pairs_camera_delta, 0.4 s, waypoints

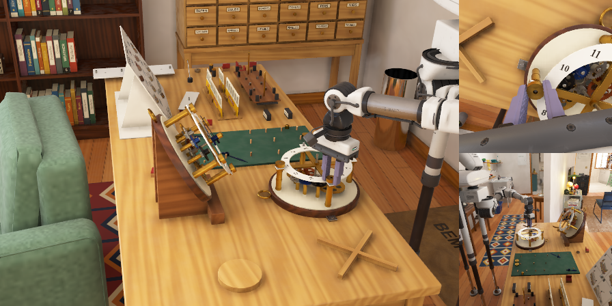R 264 64 1447, -2 88 47, -70 -35 63, 24. Base. Camera 848, 2 -88 -48

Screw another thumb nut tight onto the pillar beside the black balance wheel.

position x=+0 y=+0 z=+0 rotation rx=-0.5 ry=+44.3 rz=+23.6 grip=-24 | base forward=+0 left=+0 turn_left=+0.0
